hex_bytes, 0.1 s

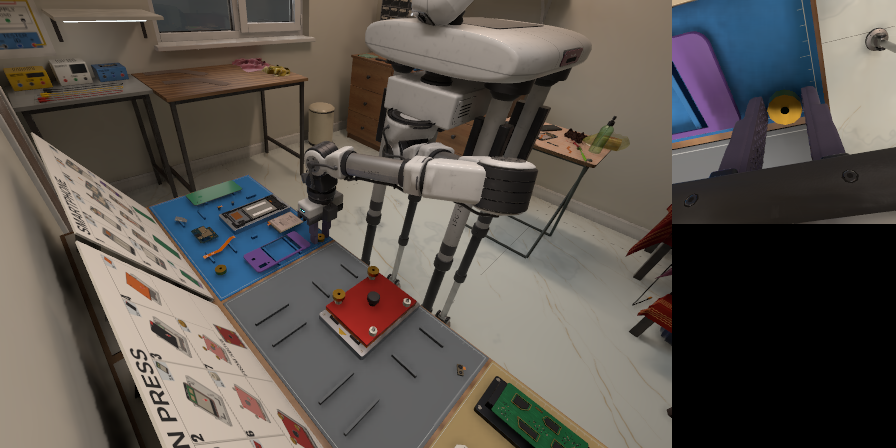R -8 539 645, 1 100 0, 74 -1 68, 29. Base. Camera 556, 4 61 79, 100 -7 0

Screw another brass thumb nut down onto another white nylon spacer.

800800800800800800D42800800800
